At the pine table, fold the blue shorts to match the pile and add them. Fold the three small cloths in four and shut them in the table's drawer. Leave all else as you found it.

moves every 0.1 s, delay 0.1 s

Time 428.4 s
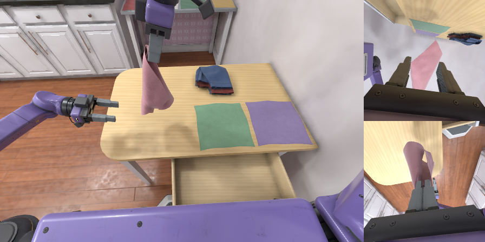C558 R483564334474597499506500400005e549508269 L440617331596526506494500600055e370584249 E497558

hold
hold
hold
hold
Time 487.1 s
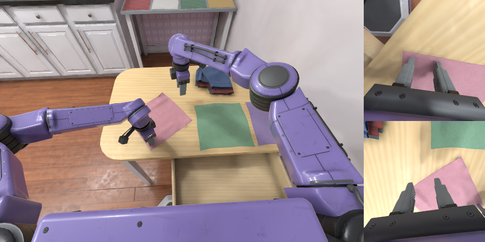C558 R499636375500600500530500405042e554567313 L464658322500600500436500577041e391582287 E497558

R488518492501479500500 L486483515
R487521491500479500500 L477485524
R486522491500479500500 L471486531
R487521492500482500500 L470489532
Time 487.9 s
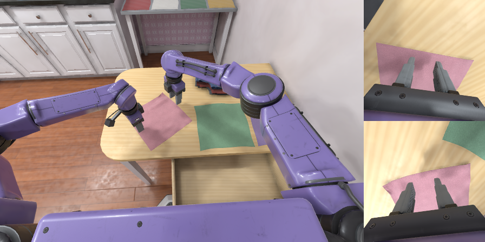C558 R492647371500600500563500422042e551574313 L451651335500600500436500577041e388577284 E497558

L499500501500500500500
L500500500
hold
R499502500 L500501500
R499505499 L501504500
R498510498500499500500 L501507500
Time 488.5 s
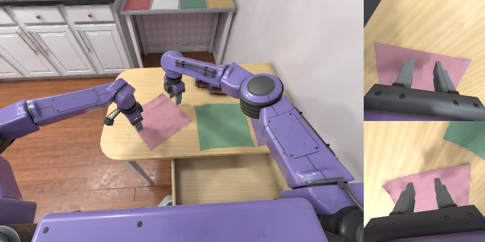C558 R492648371500600500563500423042e550574313 L451651336500600500436500577041e388577284 E497558

R497515498 L501511500500499500500
R496519498 L500514500
R496521498500499500500 L500515500
R496520498 L500514500
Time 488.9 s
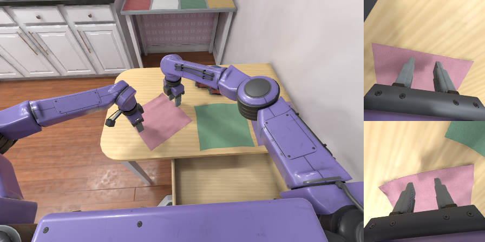C558 R491652370500600500564500423042e549576313 L451654336500600500436500577041e388578284 E497558

R497518497 L500512500500499500500
R498514498 L500511500
R499514499 L500511500
R499512500 L500511500
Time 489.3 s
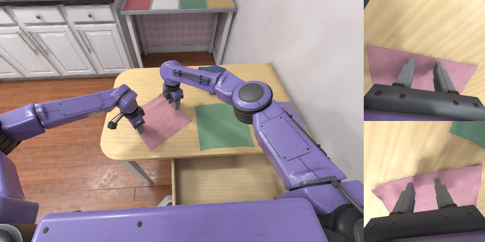C558 R490658369500600500564500424042e547580312 L451658336500600500435500576041e389580285 E497558

R500509500 L500509500
R500506500
Re503506499 L501503499
R500502499500499500500
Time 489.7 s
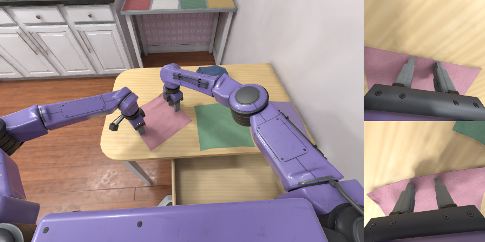C558 R490661370500600500564500424042e546581312 L451661336500600500435500576041e389581285 E497558

hold
hold
hold
hold
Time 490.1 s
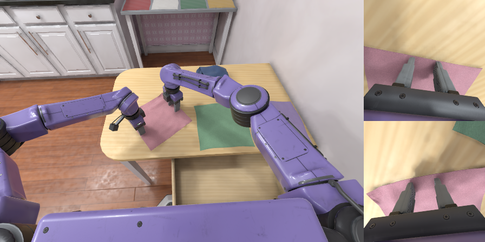C558 R490660370500600500565500424042e546582312 L451660336500600500435500576041e389581285 E497558

R500502500500500500492 L500501500500500500493
hold
hold
hold
R500502500499500500493 L500502500500500500493
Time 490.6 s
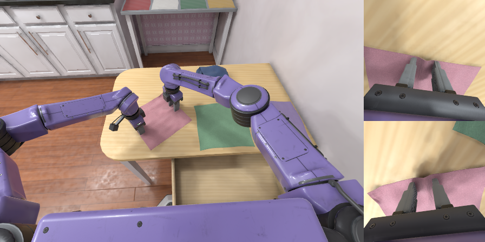C558 R490660370500600501565500424035e546582312 L451660336500600500435500576034e389581285 E497558

hold
hold
hold
hold
